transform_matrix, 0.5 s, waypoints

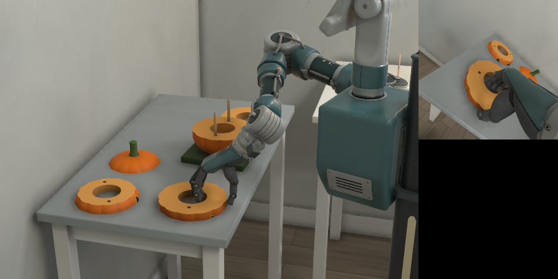R 362 143 26, 4 9 -100, 89 46 8, 60, tips 15 9 124, 21 84 125, 4 84 125, -12 84 122, -27 87 110. Base. Camera -504 1350 841, 54 -74 -41, -81 -58 -2
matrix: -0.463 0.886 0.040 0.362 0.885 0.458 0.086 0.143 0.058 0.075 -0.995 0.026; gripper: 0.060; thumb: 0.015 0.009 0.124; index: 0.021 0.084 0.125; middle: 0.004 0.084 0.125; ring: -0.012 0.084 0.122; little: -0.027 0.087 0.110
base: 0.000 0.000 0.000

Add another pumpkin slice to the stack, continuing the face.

matrix: -0.458 0.888 0.040 0.363 0.888 0.454 0.072 0.143 0.046 0.069 -0.997 0.018; gripper: 0.042; thumb: 0.015 0.016 0.124; index: 0.021 0.076 0.125; middle: 0.004 0.077 0.125; ring: -0.012 0.077 0.122; little: -0.027 0.082 0.109
base: 0.000 -0.001 0.000
